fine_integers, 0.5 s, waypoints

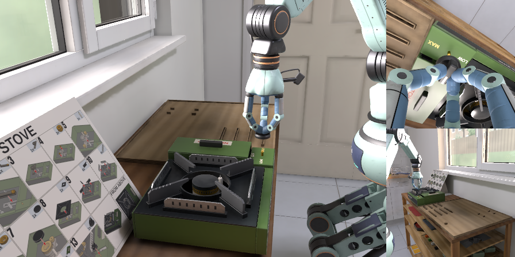R 328 371 154, 0 2 -100, 0 100 2, 5, tips 0 -14 144, 4 7 143, -5 7 143. Base. Camera 292 1243 497, 22 -90 -37, -97 -22 -3
32809,37055,15415,-35,31367,275,488,0,-1400,14438,442,729,14325,-505,720,14250,0,0,0

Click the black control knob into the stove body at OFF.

32792,37165,12097,-154,31333,519,4320,0,2101,11813,-2974,-1722,10080,2886,-1676,10203,3,-8,-2
